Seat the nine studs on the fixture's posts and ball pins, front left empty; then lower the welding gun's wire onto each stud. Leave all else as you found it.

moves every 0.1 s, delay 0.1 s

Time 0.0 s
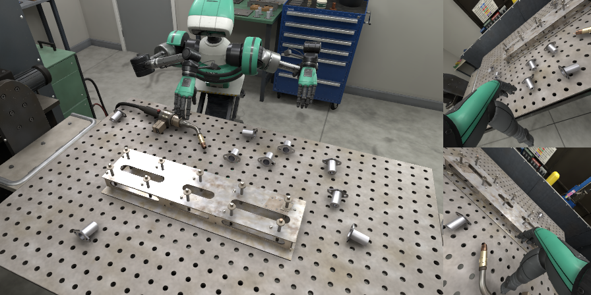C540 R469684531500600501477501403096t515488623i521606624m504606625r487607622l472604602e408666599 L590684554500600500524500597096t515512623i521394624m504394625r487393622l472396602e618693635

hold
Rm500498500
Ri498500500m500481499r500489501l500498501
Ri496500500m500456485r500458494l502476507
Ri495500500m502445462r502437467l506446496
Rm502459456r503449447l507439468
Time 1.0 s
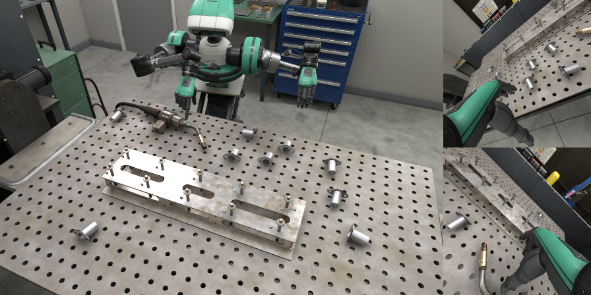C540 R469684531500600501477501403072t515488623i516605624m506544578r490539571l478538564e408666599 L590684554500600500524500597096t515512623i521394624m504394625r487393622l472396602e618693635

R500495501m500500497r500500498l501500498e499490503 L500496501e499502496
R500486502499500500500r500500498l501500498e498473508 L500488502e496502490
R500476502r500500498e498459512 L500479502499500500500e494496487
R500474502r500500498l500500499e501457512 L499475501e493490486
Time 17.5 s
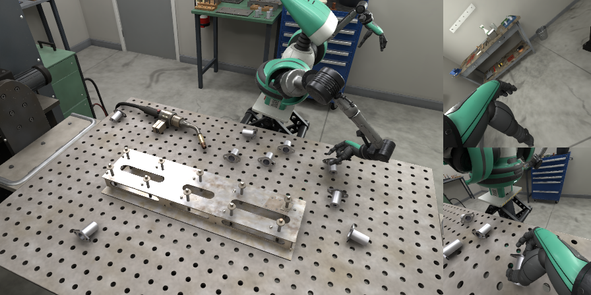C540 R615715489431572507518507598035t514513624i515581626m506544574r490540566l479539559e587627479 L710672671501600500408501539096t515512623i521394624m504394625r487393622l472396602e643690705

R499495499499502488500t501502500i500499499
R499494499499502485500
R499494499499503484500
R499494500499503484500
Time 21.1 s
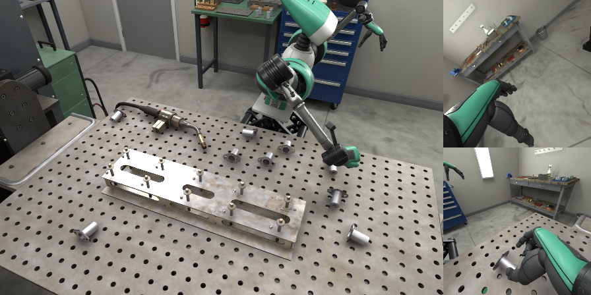C540 R616700474497577563599495511032t515514624i515579625m506544574r490540566l479539559e546620487 L710672671501600500408501539096t515512623i521394624m504394625r487393622l472396602e643690705

R498507497505516503500
R499513501503513502500
R500519506502508501500
R501521508501504501500
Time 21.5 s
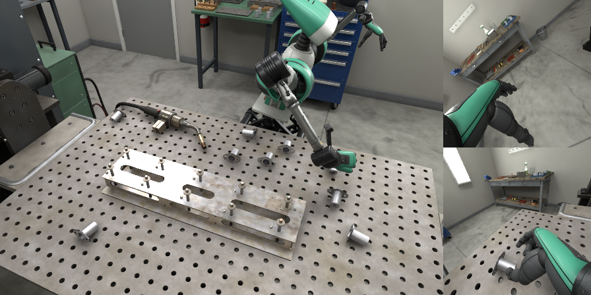C540 R616703473510572568599499487032t515514624i515579625m506544574r490540566l479539559e544618489 L710672671501600500408501539096t515512623i521394624m504394625r487393622l472396602e643690705

R501514506
hold
hold
hold
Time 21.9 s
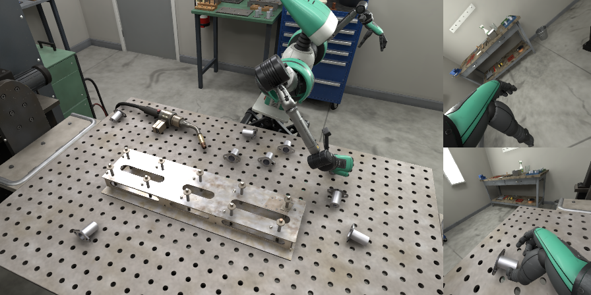C540 R616709476512572569599500483032t515514624i515579625m506544574r490540566l479539559e544620488 L710672671501600500408501539096t515512623i521394624m504394625r487393622l472396602e643690705

R500500500
R500501500
R500507502499500500500
R500514505498500500500
R500520508498500500500
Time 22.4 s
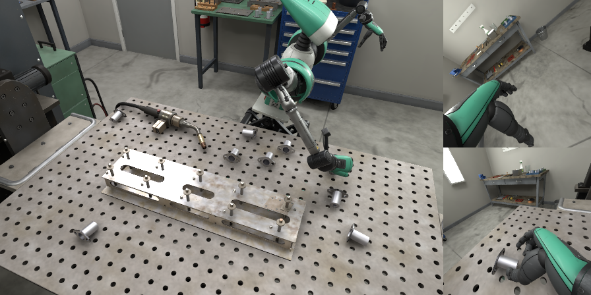C540 R616711476511573568599500483032t515514624i515579625m506544574r490540566l479539559e544621488 L710672671501600500408501539096t515512623i521394624m504394625r487393622l472396602e643690705

R500522508498500501500t500502500i500498500
R500521507498500501500t500504500i500495500
R501517506t500504500
R501513505t500504500i500496500
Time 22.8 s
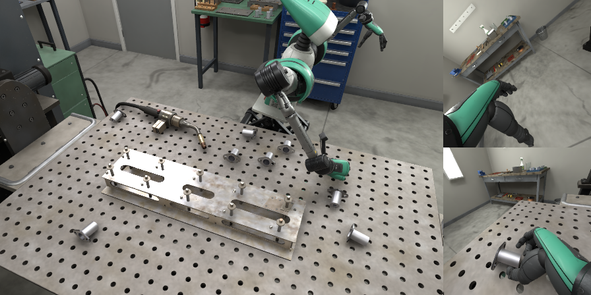C540 R616720479511574566599500483028t515517624i515576625m506544574r490540566l479539559e544624485 L710672671501600500408501539096t515512623i521394624m504394625r487393622l472396602e643690705

R500509504t500504500i500496500
R500505502
Rt500503500i500496500
Rt500503500i500496500
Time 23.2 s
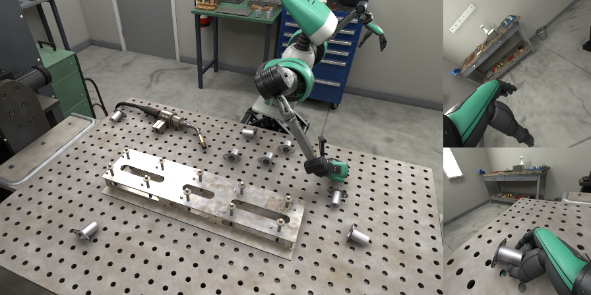C540 R617723480511574566599500483022t515521624i515572625m507544574r490540566l479539559e544627484 L710672671501600500408501539096t515512623i521394624m504394625r487393622l472396602e643690705

Rt500503500
Rt500504500i500496500
Ri500496500
Rt500504499
Rt501514496i502486496m500500498r500500498l500500498
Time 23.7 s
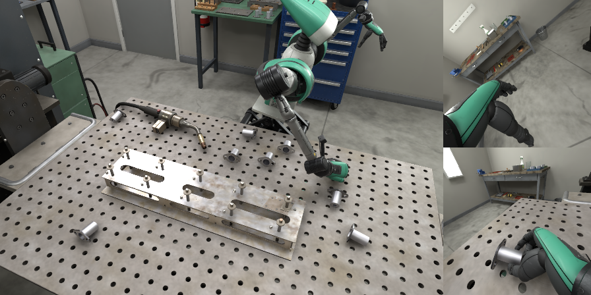C540 R617723480511574566599500483018t515524624i515569625m507544574r490540566l479539559e544627484 L710672671501600500408501539096t515512623i521394624m504394625r487393622l472396602e643690705

Rt502524493i504477492m500500497r500500497
Rt502526491i504474490m500500497l501500497
Rt503527491i504474490m500500497r500500497
Rm500500497r500500497l501501498
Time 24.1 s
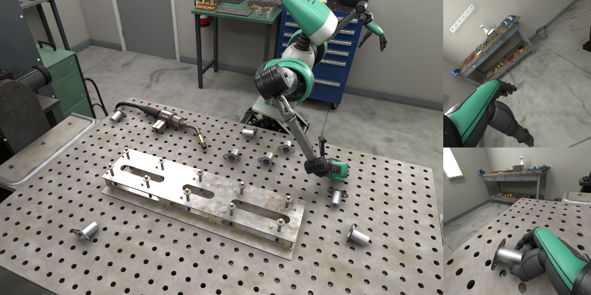C540 R617723480511575566599500483015t515526624i516567625m507544571r490540563l479539557e544627484 L710672671501600500408501539096t515512623i521394624m504394625r487393622l472396602e643690705

Rm500500497l500500498
R499499500m500500497r500500497l500500498
R499498500
R499497500t505527491i501474490m500500497r500501497l500501498
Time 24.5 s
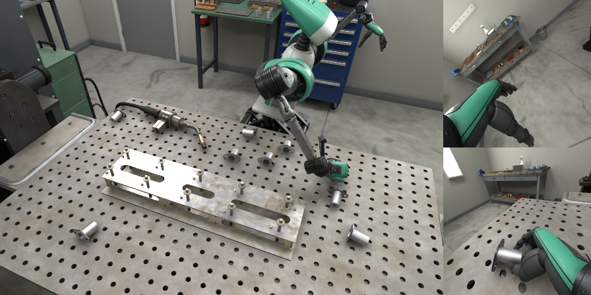C540 R617723480511575566599500483014t514526624i518567625m507544568r490540560l479540554e544627484 L710672671501600500408501539096t515512623i521394624m504394625r487393622l472396602e643690705

R500497500499500499500
R502494499496498498500m500500497r500501498l500501498
R503490498492495497500
R505487498489492496500
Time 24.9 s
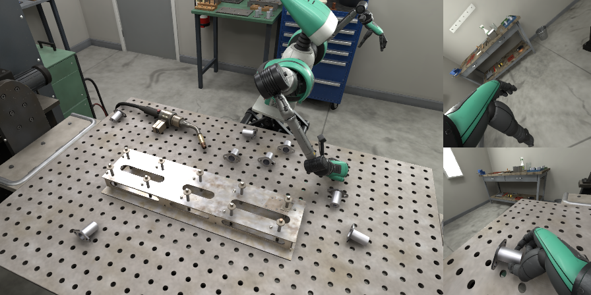C540 R617722480511576564599499484015t516526624i515567625m507544565r490541558l478541552e544626484 L710672671501600500408501539096t515512623i521394624m504394625r487393622l472396602e643690705

R506487497487491496500m500501499r500501499l500501499
R506487497485490495500
R506488497485490495500
R505488497486490495500r499502499
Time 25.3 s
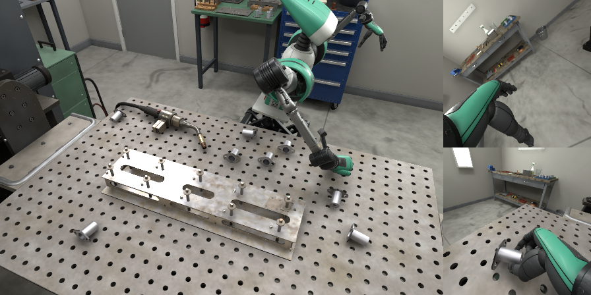C540 R619717478509586551600491497015t516526624i515567625m507545563r490542556l478542551e543622487 L710672671501600500408501539096t515512623i521394624m504394625r487393622l472396602e643690705

R505489496486490495500
R505490497485490495500
R506491498485490495500
R506493498486490495500
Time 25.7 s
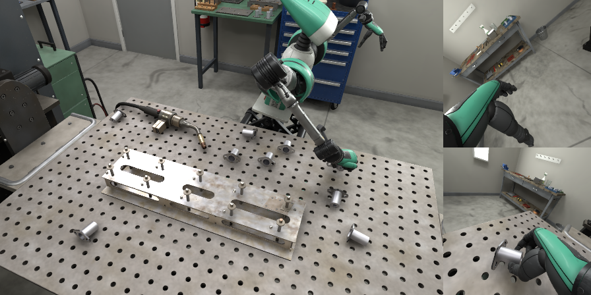C540 R621714476509594533598486514015t516526624i515567625m507545563r490543556l478542551e541619490 L710672671501600500408501539096t515512623i521394624m504394625r487393622l472396602e643690705

R505495498486490495500
R504496497486490495500
R504495498485490495500
R504495498485490495500
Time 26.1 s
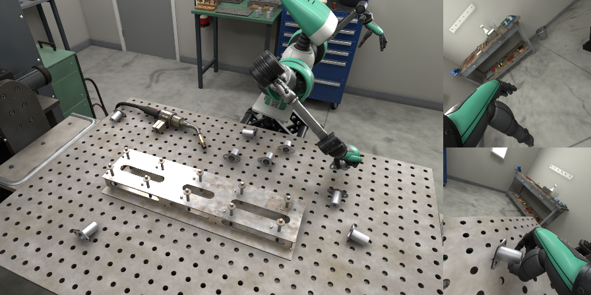C540 R623712475512598514594484531015t516526624i515567625m507545563r490543556l478542551e539619492 L710672671501600500408501539096t515512623i521394624m504394625r487393622l472396602e643690705

R504496498486490495500
R504498498486490495500
R504500498485490495500
R504501497485490495500t501527491
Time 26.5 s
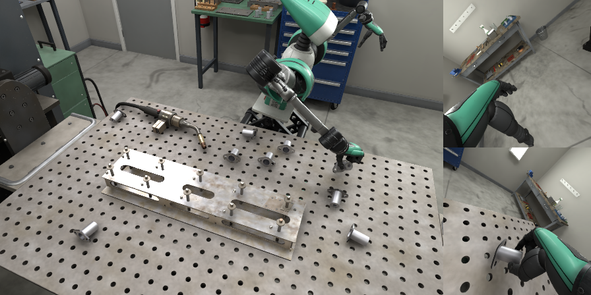C540 R625711473518598496587486548015t517526624i515567625m507545563r490543556l478542551e537619493 L710672671501600500408501539096t515512623i521394624m504394625r487393622l472396602e643690705

R504502498486490495500
R504503498486490495500
R504504497486490495500
R504506497487491496500
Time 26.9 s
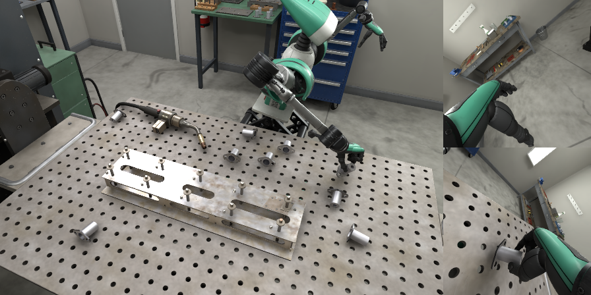C540 R627712471527594479578492562015t516526624i515567625m507545563r490543556l478542551e535621493 L710672671501600500408501539096t515512623i521394624m504394625r487393622l472396602e643690705

R503507498489493496500
R502507499491494497500
R501507499494496498500t501521494i503480494
R501505500497498499500t500507499i501493499
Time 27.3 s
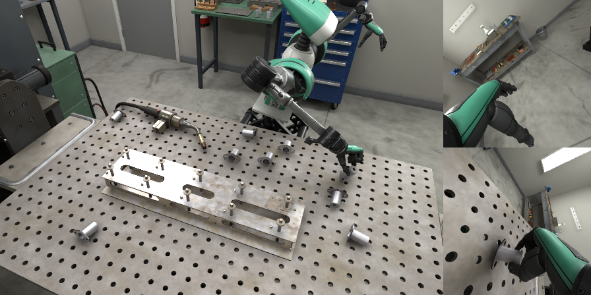C540 R629714470535588467571499571015t516526624i515567625m507545563r490543556l478542551e533624492 L710672671501600500408501539096t515512623i521394624m504394625r487393622l472396602e643690705

R500502500t500499500i500501500
Rt500499500i500501500
Rt500499500i500502500
Rt500498500i500502500
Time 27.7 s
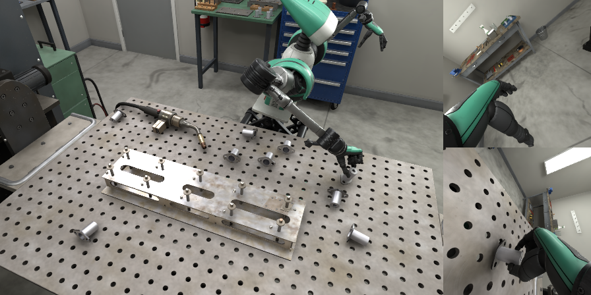C540 R629716470536586465569500572018t516524624i515569625m507545563r490543556l478542551e533625491 L710672671501600500408501539096t515512623i521394624m504394625r487393622l472396602e643690705

Rt500494500i500505500m500500502r500499501l500499501
Rt500491500i500509500m500499506r500499502
Rm500498507r500498506l501498505
Rm500499507r500499504l501499503
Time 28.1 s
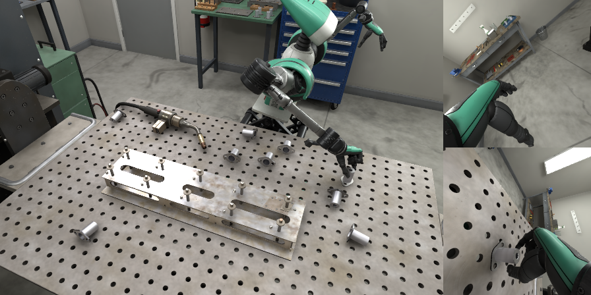C540 R629716470536587465569500572026t516518624i515574625m507544565r490542557l478541551e533625491 L710672671501600500408501539096t515512623i521394624m504394625r487393622l472396602e643690705

Rm500500505r500499507l501499506
R500499500501498502500m500501504
R500499499503496506500r500499504l500499504
R500498499505494510500
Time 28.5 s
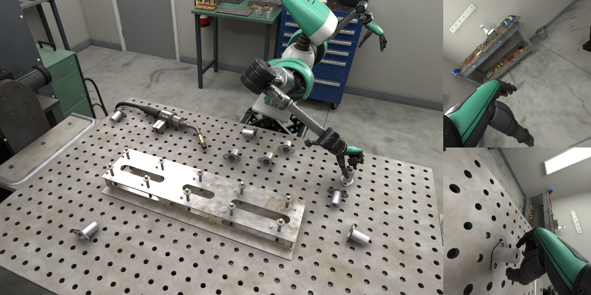C540 R629715470536587466569500573032t516514624i515579625m507543573r490541564l479539558e534625491 L710672671501600500408501539096t515512623i521394624m504394625r487393622l472396602e643690705

R501497499507493512500r500500501
R501496499508492513500
R501496499509491514500t499500500l501500500e522502487
R501496499509491514500
